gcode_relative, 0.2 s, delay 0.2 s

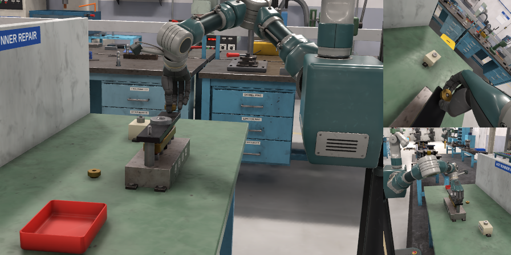R 462 -241 143, 0 2 -100, 15 -99 -2, 23, tips 17 28 124, 22 66 125, 4 66 125, -13 61 122, -27 63 110. Base. Camera 172 1201 450, 15 -96 -24, -99 -16 2

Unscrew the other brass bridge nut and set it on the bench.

G91 G1 X-1.1 Y0.9 Z0.2 A-0.2 B-0.5 C23.8 S8.2
